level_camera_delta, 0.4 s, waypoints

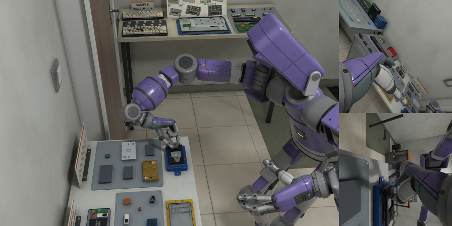R 14 981 1020, 49 71 -50, 74 -5 67, 7, tips 15 32 124, 15 63 125, 6 43 67, -10 41 58. L 207 687 581, -65 31 69, 62 -31 72, 96, tips 15 12 123, 21 -106 124, 4 -106 125, -13 -107 122. Base. Camera 1029, 0 63 78, 100 1 0

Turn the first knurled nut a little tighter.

R501500501500531499493t504533485i507467484m500501496r500501498 L500500500 B500500500
